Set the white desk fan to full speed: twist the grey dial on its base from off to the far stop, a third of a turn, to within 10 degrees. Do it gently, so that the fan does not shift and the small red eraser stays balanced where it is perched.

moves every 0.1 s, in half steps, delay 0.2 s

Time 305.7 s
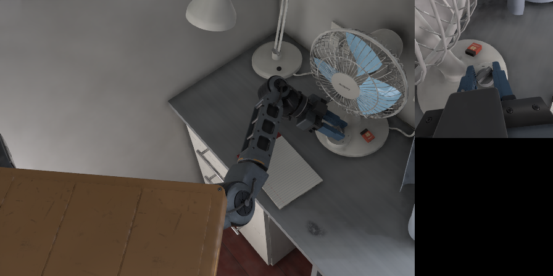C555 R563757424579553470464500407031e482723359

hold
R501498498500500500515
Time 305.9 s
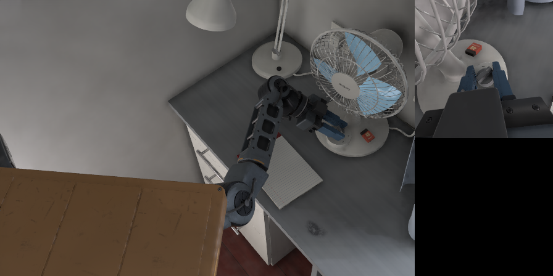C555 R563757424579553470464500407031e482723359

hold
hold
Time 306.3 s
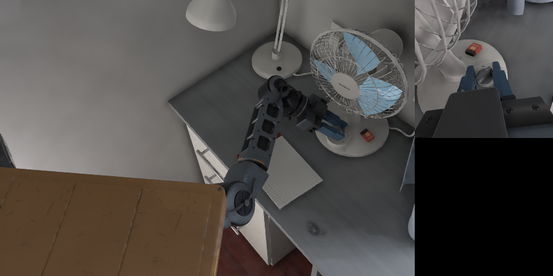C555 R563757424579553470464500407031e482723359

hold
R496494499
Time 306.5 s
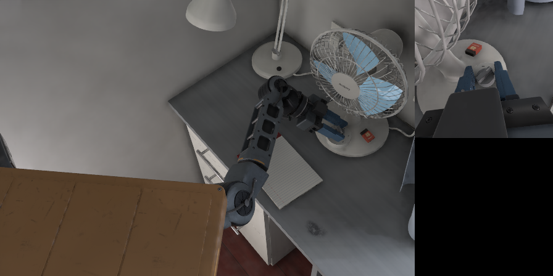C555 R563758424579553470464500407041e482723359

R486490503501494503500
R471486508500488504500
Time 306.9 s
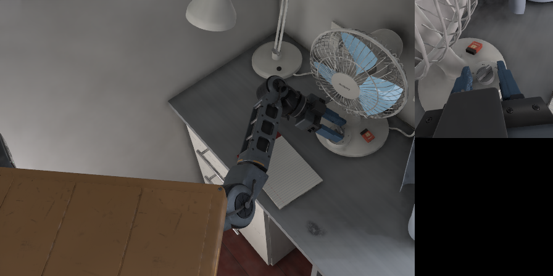C555 R561757425579554472467500406046e482724358

R430464503503470519500e497534452
R430464498503472519500e500526457
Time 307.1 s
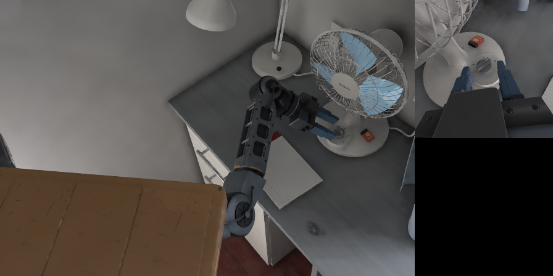C555 R556755426579557480475500403046e481728354

R435464492503474520500
R437464486500474522500
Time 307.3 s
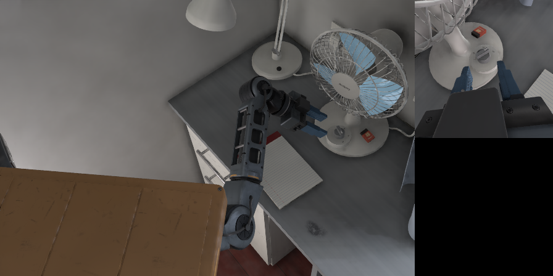C555 R550752427578562487484500401046e481732349

R438462478499474523500
R442462473499476525500
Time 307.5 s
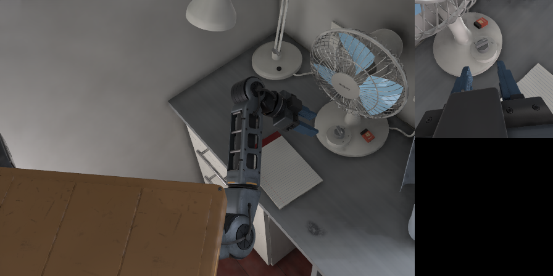C555 R541747426572569498497500400046e481735345

R454468475498480521500
R467476481497484514500
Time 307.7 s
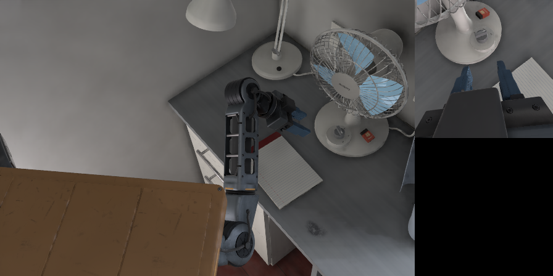C555 R534743423566575505506500400046e480737341

R484486487497492507500
R494494493
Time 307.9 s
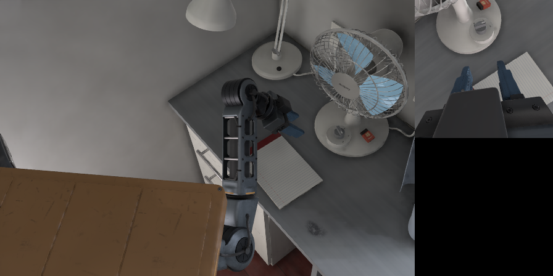C555 R530741421560579509514500401046e480738339

hold
hold
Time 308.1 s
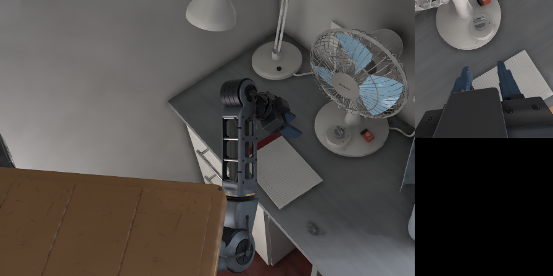C555 R528740420558581509516500401046e480738338

hold
hold
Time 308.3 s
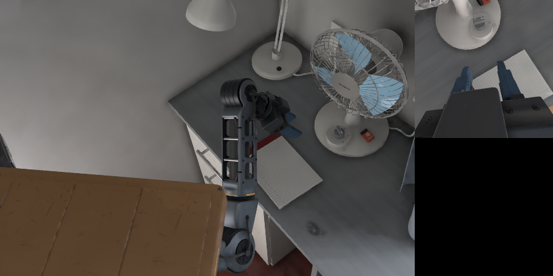C555 R528740420558581509516500401046e480738339

hold
hold
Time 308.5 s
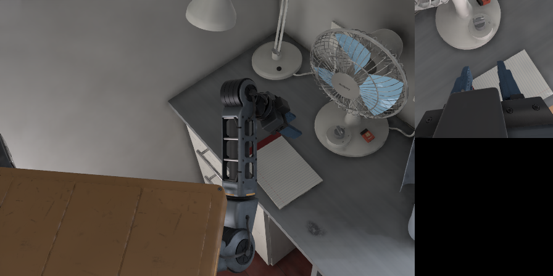C555 R528740420558581509516500401046e480738339

hold
hold
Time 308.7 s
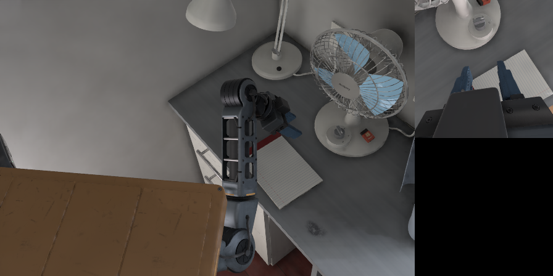C555 R528740420558581509516500401046e480738339

hold
hold
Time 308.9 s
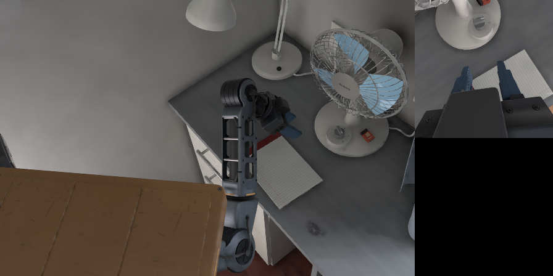C555 R528740420558581509516500401046e480738339

hold
hold
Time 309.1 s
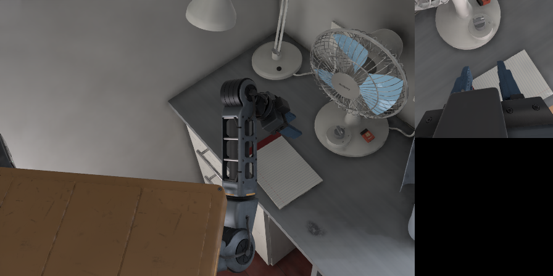C555 R528740420558581509516500401046e480738339

hold
hold
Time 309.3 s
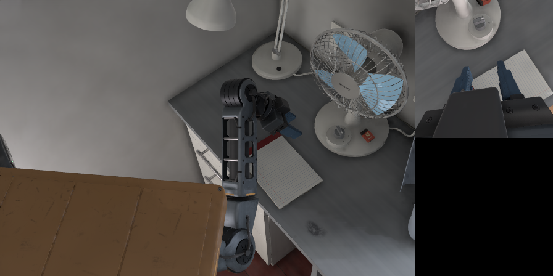C555 R528740420558581509516500401046e480738339

hold
hold
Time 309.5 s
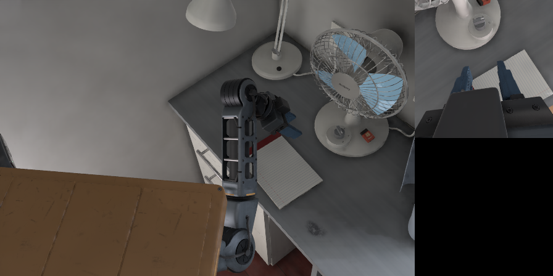C555 R528740420558581509516500401046e480738339

hold
hold
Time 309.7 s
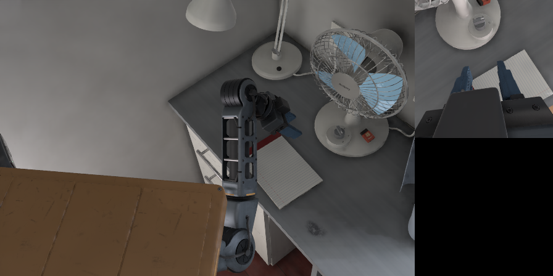C555 R528740420558581509516500401046e480738339

hold
hold
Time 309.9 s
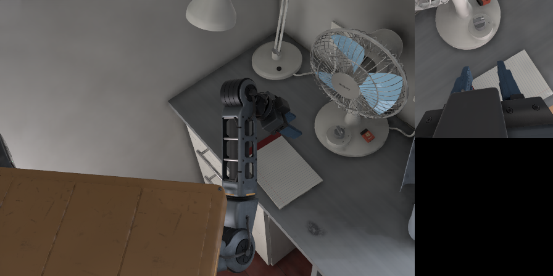C555 R528740420558581509516500401046e480738339

hold
hold
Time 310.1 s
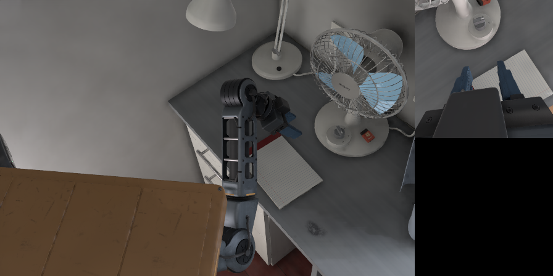C555 R528740420558581509516500401046e480738339

hold
hold
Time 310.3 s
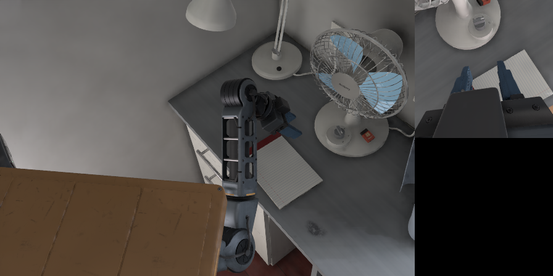C555 R528740420558581509516500401046e480738339

hold
hold
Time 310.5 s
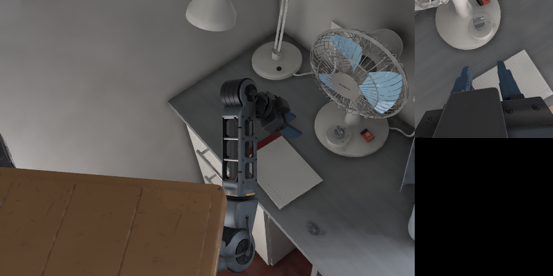C555 R528740420558581509516500401046e480738339

hold
hold
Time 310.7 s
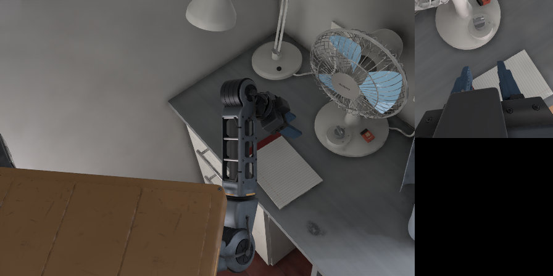C555 R528740420558581509516500401046e480738339

hold
hold
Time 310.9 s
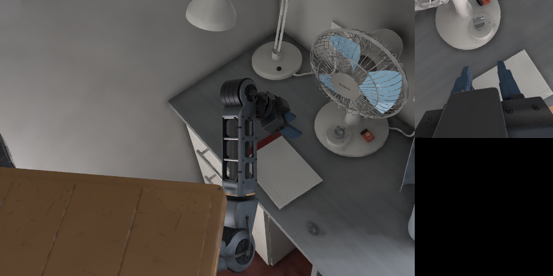C555 R528740420558581509516500401046e480738339

hold
hold
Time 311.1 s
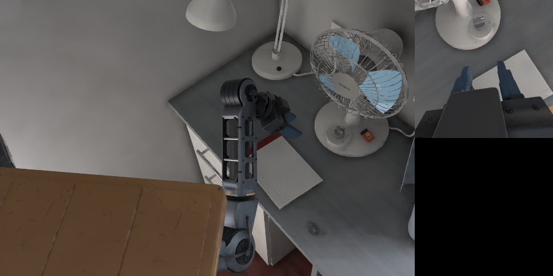C555 R528740420558581509516500401046e480738339

hold
hold
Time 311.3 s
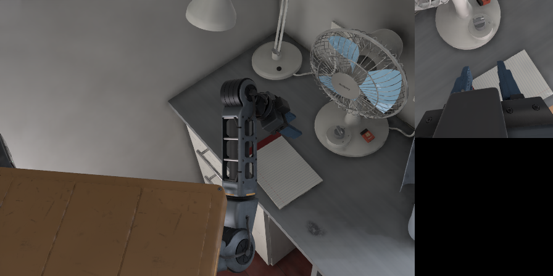C555 R528740420558581509516500401046e480738339

hold
hold
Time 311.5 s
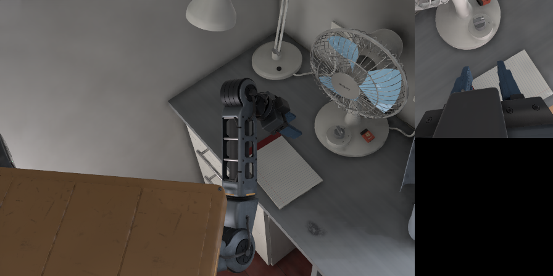C555 R528740420558581509516500401046e480738339

hold
hold
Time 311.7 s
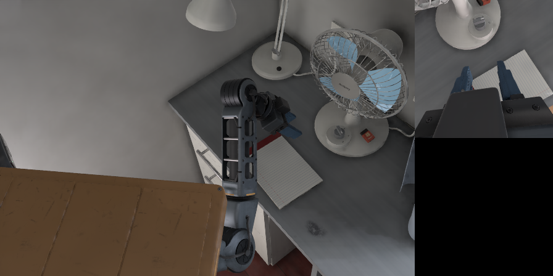C555 R528740420558581509516500401046e480738339

hold
hold
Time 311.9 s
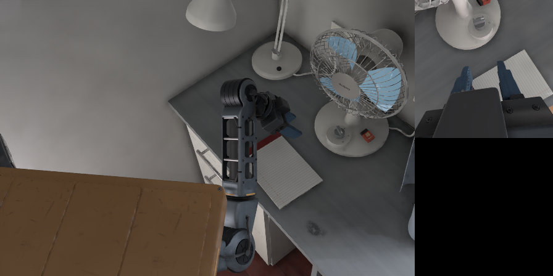C555 R528740420558581509516500401046e480738339

hold
hold
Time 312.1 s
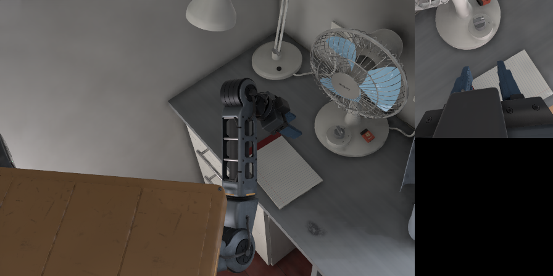C555 R528740420558581509516500401046e480738339

hold
hold
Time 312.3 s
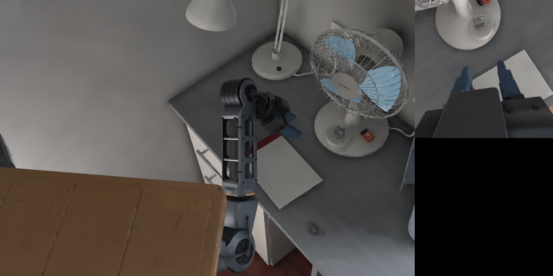C555 R528740420558581509516500401046e480738339

hold
hold
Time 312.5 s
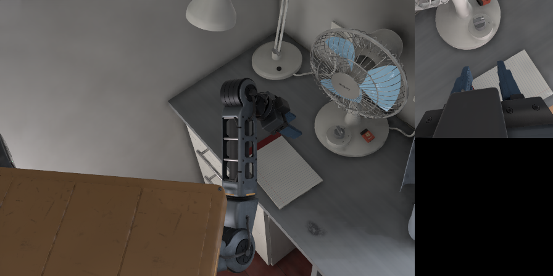C555 R528740420558581509516500401046e480738339

hold
hold
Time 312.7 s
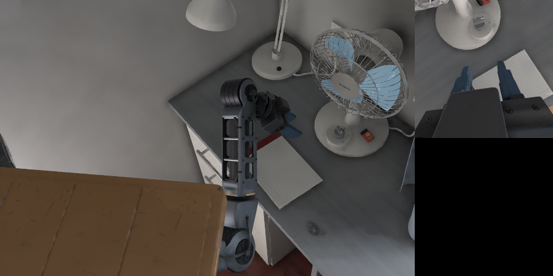C555 R528740420558581509516500401046e480738339

hold
hold
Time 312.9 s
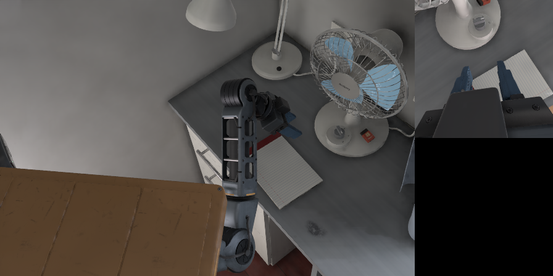C555 R528740420558581509516500401046e480738339

hold
hold
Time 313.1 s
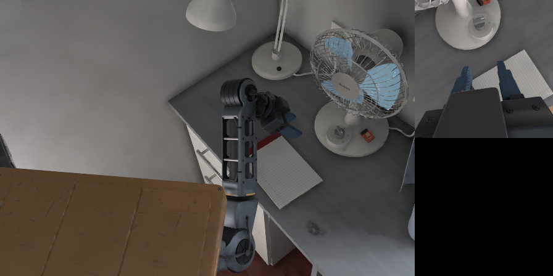C555 R528740420558581509516500401046e480738339

hold
hold
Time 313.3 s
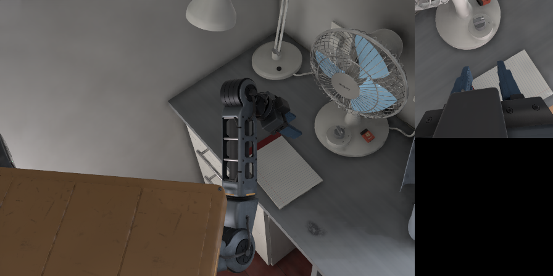C555 R528740420558581509516500401046e480738339

done
